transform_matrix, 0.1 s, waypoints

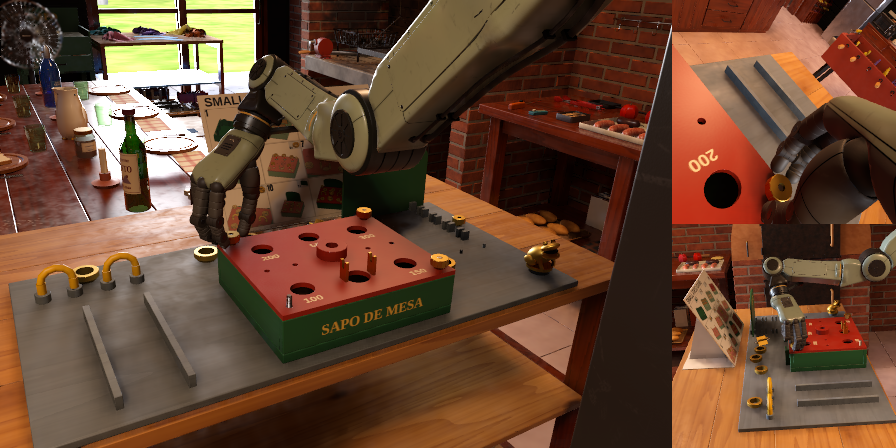R 631 207 114, 0 0 -100, -56 83 0, 30, tips 19 31 149, 31 80 150, 8 80 150, -13 48 79. Base. Camera -285 308 522, 88 -27 -39, -28 -96 3
matrix: -0.830 -0.557 0.002 0.631 -0.557 0.830 -0.001 0.207 -0.001 -0.002 -1.000 0.114; gripper: 0.030; thumb: 0.019 0.031 0.149; index: 0.031 0.080 0.150; middle: 0.008 0.080 0.150; ring: -0.013 0.048 0.079
base: 0.000 0.000 0.000

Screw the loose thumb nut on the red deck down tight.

matrix: -0.842 -0.539 0.004 0.633 -0.539 0.842 -0.001 0.207 -0.003 -0.003 -1.000 0.112; gripper: 0.020; thumb: 0.019 0.036 0.149; index: 0.031 0.076 0.150; middle: 0.008 0.074 0.150
base: 0.001 0.000 0.000
